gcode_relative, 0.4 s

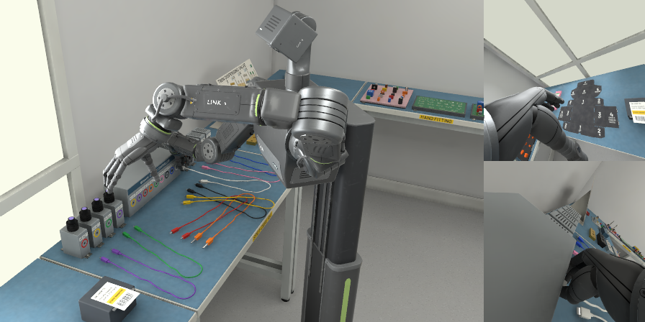R 251 -709 859, 3 -6 -100, -69 -72 3, 10, tips 10 29 104, 19 52 105, 4 53 105, -8 35 47, -18 35 43. L 518 234 1348, 0 0 -100, -100 0 0, 81, tips 13 10 103, 18 -89 104, 3 -90 105, -11 -90 102, -24 -88 86. Base. Camera 580 1213 1896, -26 -85 -46, -96 29 1

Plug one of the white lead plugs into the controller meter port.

T1 G91 G1 X3.5 Y-2.9 Z0.1 A0.0 B0.0 C0.0 S0.0
T1 M100 (little) -0.2 0.0 -1.2
T2 G91 G1 X-0.1 Y0.3 Z-0.1
